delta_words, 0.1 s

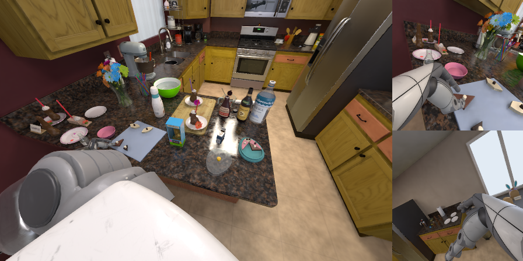R 555 32 -68, 46 41 78, 88 -13 -46, 104, tips 9 -10 133, 25 112 135, 7 113 135, -11 113 131. L -535 641 523, 41 68 60, 83 -1 -56, 10, tips 15 -32 134, 17 -69 136, 7 -47 80, -11 -43 71. Base. Head 43 45. Camera 700, 0 71 70, 100 0 0

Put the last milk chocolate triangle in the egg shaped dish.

R right 0 tipaway 0 L down 3 away 2 tipaway 0 open 1t500500500i500500500m500500500r500500500 B500500500 E500500
